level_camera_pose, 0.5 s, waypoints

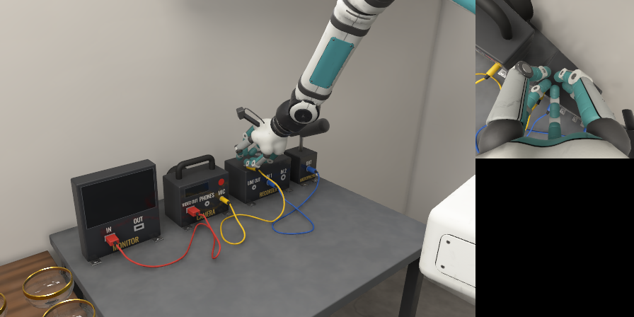R 32 442 1088, -50 71 49, 83 22 52, 26, tips 0 -24 146, 12 -4 146, 13 18 147, -9 13 147, -13 -5 147. Base. Camera 573, 0 38 92, 100 -1 0
R508610522450571549583522552026t500500500i500500500m500500500r500500500l500500500 B500500500

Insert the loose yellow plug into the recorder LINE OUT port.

R508611522451572549583522552026l491502503
